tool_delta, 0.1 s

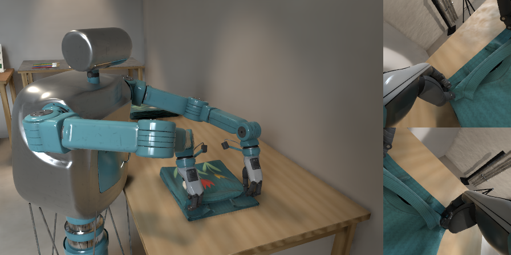R 19 613 885, -8 97 22, 36 23 -90, 2, tips 17 39 123, 21 57 125, 3 55 124. L 221 612 968, -9 97 22, -37 -24 90, 4, tips 16 -37 123, 21 -55 126, 5 -56 125. Base. Camera 649, 1 36 93, 100 -3 0

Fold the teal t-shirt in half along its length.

R499504498500500500545t498475500i500523499m502525501 L501496498500500500543t499523500i500476499m500477500 B500500500
